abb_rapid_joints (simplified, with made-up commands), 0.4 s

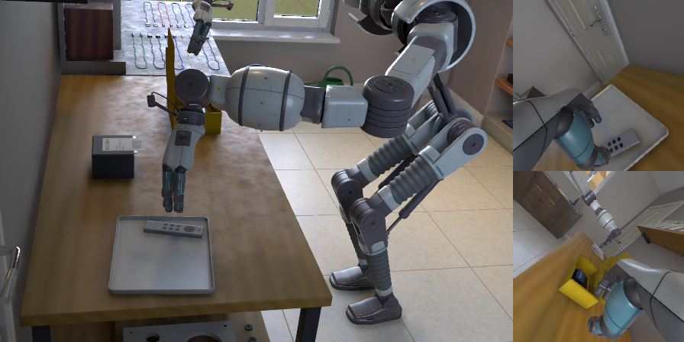R joints 118 77 -91 106 131 -46 -77, 692 -320 925, 31 22 -92, 12 95 27, 46, tips 21 25 153, 30 91 155, 6 91 155. L joints 109 54 -78 76 45 -94 96, 861 565 863, 0 0 -100, -24 -97 0, 53, tips 21 -21 153, 30 -95 155, 6 -95 155. Torso joints 354. Base. Camera 1028 1817 1633, -24 -85 -48, -97 22 9
T_ROB_R: MoveAbsJ [118.1,76.9,-91.3,106.3,131.4,-45.6,-76.8], v10, fine, tool0;
T_ROB_R: g_MoveTo 46.2;
T_ROB_R: Set_thumb [21.1,24.8,153.1];
T_ROB_R: Set_index [29.6,91.3,154.8];
T_ROB_R: Set_middle [5.9,91.5,154.8];
T_ROB_L: MoveAbsJ [109.2,54.4,-77.7,75.9,45.4,-93.6,95.9], v10, fine, tool0;
T_ROB_L: g_MoveTo 53.2;
T_ROB_L: Set_thumb [21.3,-21.2,153.3];
T_ROB_L: Set_index [30.0,-94.9,154.7];
T_ROB_L: Set_middle [6.2,-94.7,154.6];
Set_torso [354.5];
Set_base [0.0,0.0,0.0];

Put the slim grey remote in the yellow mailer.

T_ROB_R: MoveAbsJ [118.1,76.9,-91.3,106.4,131.5,-45.6,-76.9], v10, fine, tool0;
T_ROB_R: g_MoveTo 46.5;
T_ROB_R: Set_thumb [21.2,24.5,153.1];
T_ROB_R: Set_middle [5.9,91.6,154.7];
T_ROB_L: MoveAbsJ [105.0,53.2,-79.2,73.4,44.0,-88.0,97.7], v200, fine, tool0;
T_ROB_L: g_MoveTo 53.4;
T_ROB_L: Set_thumb [21.1,-20.7,153.2];
T_ROB_L: Set_index [30.0,-94.4,154.7];
Set_base [-0.1,-0.1,0.0];
